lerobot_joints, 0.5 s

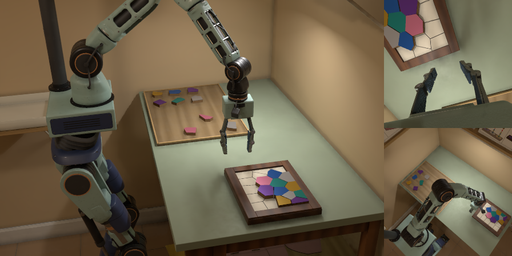R joints 2 45 -25 102 28 39 53, 496 -182 87, 0 -1 -100, -100 10 0, 72. Torso joints 414. Base. Camera 89 -1541 907, 16 87 -47, 98 -20 -3
{"j1.pos": 2.1, "j2.pos": 45.3, "j3.pos": -25.1, "j4.pos": 102.0, "j5.pos": 28.0, "j6.pos": 38.7, "j7.pos": 52.7, "grip.pos": 52, "t1.pos": 413.9, "forward.pos": 0.0, "left.pos": 0.0, "turn_left.pos": 0.0}

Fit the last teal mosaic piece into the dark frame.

{"j1.pos": -13.5, "j2.pos": 38.9, "j3.pos": -22.2, "j4.pos": 114.4, "j5.pos": 26.5, "j6.pos": 31.6, "j7.pos": 57.6, "grip.pos": 52, "t1.pos": 413.9, "forward.pos": 0.2, "left.pos": 0.0, "turn_left.pos": 0.0}
